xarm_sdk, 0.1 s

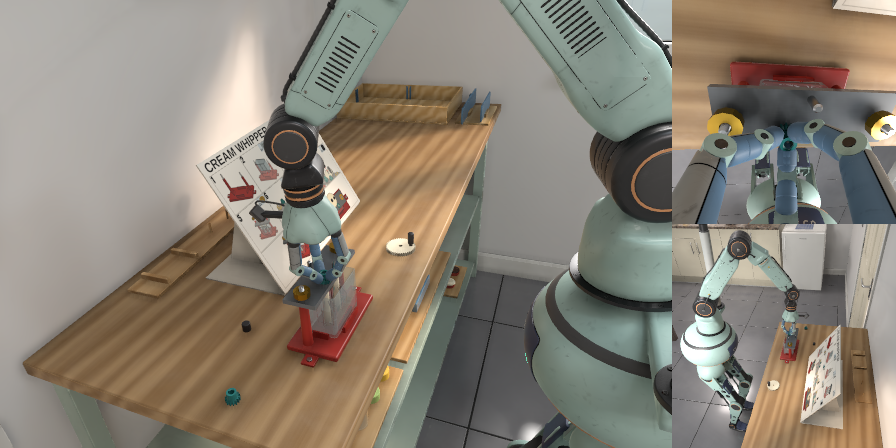R 423 74 946, -3 -12 -99, -42 -90 12, 7, tips 0 -9 145, 12 5 145, -9 8 146. Base. Camera 96 679 1421, 38 -79 -49, -91 -40 -7
arm.set_servo_cartesian([422.8, 73.9, 945.9, 173.1, -1.0, -25.1])
arm.set_gripper_position(41)
arm.move_thumb(0.0, -8.7, 144.8)
arm.move_index(12.2, 5.3, 145.1)
arm.move_middle(-9.1, 8.5, 145.5)
base.move(0.0, 0.0, 0.0)

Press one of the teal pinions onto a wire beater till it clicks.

arm.set_servo_cartesian([422.8, 74.0, 926.9, 173.4, -0.8, -25.0])
arm.set_gripper_position(94)
arm.move_thumb(0.0, 11.1, 132.0)
arm.move_index(-14.7, -8.8, 125.4)
arm.move_middle(17.2, -9.7, 123.9)
base.move(-0.1, 0.0, 0.0)
